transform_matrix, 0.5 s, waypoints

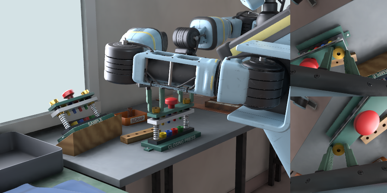R 458 -137 135, 0 2 -100, 75 66 1, 27. L 488 16 134, -1 0 -100, 74 67 0, 27. Base. Camera -260 1271 518, 52 -82 -23, -85 -53 -2
right matrix: -0.657 0.754 -0.002 0.458 0.754 0.657 0.018 -0.137 0.015 0.010 -1.000 0.135; gripper: 0.027
left matrix: -0.667 0.745 -0.007 0.488 0.745 0.667 0.001 0.016 0.006 -0.005 -1.000 0.134; gripper: 0.027
base: 0.000 0.000 0.000

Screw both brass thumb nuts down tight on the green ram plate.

right matrix: -0.993 0.116 -0.007 0.458 0.116 0.993 0.019 -0.137 0.009 0.018 -1.000 0.134; gripper: 0.038
left matrix: -0.995 0.102 -0.014 0.489 0.102 0.995 -0.006 0.016 0.013 -0.008 -1.000 0.134; gripper: 0.038
